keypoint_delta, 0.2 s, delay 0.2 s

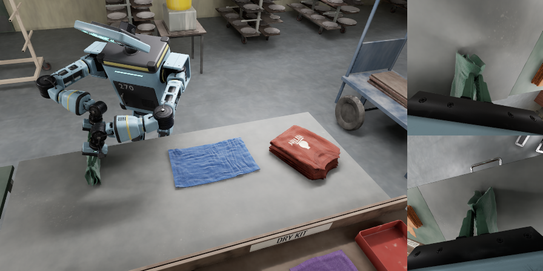R -602 1058 1151, -37 92 -13, 88 39 28, 8. L -546 1059 970, -38 92 -13, -88 -40 -28, 7. Base. Camera 2004, 2 66 75, 100 -3 0

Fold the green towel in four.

R550515515488492498479492495 L550515515488491497479491494 B500500500
